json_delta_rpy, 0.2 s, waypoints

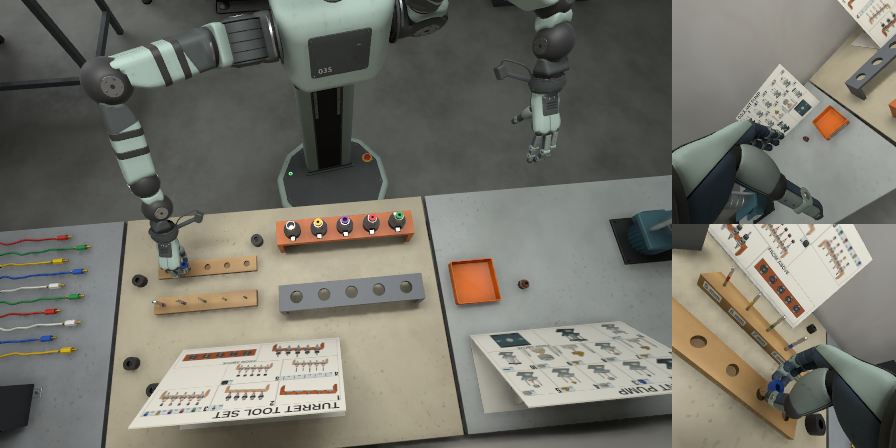R 445 -516 59, 0 0 -100, 97 -25 0, 12, tips 13 26 104, 20 50 105, 6 52 105, -8 34 50. L 430 344 355, 0 0 -100, -100 0 0, 81, tips 13 10 103, 18 -89 104, 3 -89 105, -11 -90 102. Base. Camera 785 -162 1087, -33 7 -94, 23 97 0

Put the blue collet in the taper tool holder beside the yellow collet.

{"right": {"position": {"x": -2.0, "y": 39.5, "z": 31.9}, "rotation": {"roll": -0.5, "pitch": -0.3, "yaw": 0.0}, "grip": 0.00, "thumb": {"thumb_x": 0.9, "thumb_y": 10.3, "thumb_z": -3.3}, "index": {"index_x": -0.6, "index_y": -3.9, "index_z": -1.3}, "middle": {"middle_x": -0.5, "middle_y": -5.7, "middle_z": -2.5}, "ring": {"ring_x": 0.0, "ring_y": 0.0, "ring_z": -0.8}}, "left": {"position": {"x": 0.0, "y": 0.7, "z": -0.2}, "rotation": {"roll": -0.1, "pitch": -0.1, "yaw": 0.0}}, "base": {"forward": 0.1, "left": 0.6, "turn_left": 0.0}}
